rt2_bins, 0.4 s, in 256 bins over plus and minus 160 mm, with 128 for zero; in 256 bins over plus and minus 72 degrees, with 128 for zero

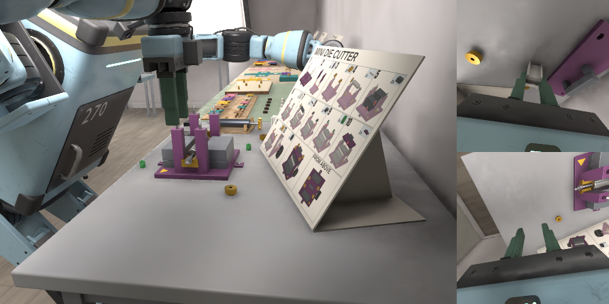R 369 -233 187, 0 0 -100, 1 100 0, 37. L 674 282 34, 3 -34 -94, 100 10 0, 26. Base. Camera 551 -762 311, -18 93 -33, 98 17 -4

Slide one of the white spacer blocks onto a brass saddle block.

0 128 124 128 128 128 128 170 128 128 134 128 128 128 219 128 128 128
